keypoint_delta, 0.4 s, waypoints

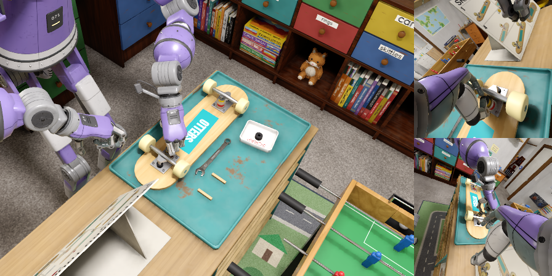R -202 791 558, 0 100 0, 91 1 40, 74, tips 14 2 124, 24 91 126, 7 92 125, -10 40 66. L -28 899 641, 1 100 1, -27 0 96, 2, tips 18 -34 106, 19 -58 108, 6 -43 69, -10 -40 61. Base. Camera 967, 7 79 60, 100 -9 0

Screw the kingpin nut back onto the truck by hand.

R501500500495500498503500502t500500500i500500500r500500500 L501501499513500493484500505t500495498i501507497m500500495r500498497 B500500500
